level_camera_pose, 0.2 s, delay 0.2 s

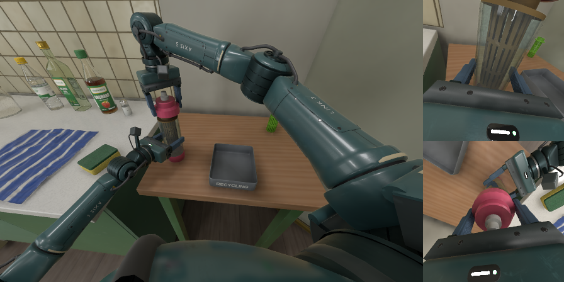R -150 230 436, 1 100 1, -78 1 -63, 81. L -151 356 437, 50 12 86, 86 -1 -50, 72. Base. Head -22 41. Camera 466, 0 65 76, 100 0 0
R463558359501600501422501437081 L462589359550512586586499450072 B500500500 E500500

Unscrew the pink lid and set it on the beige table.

R474555374501600500407501463076 L462589359550512586586499449066
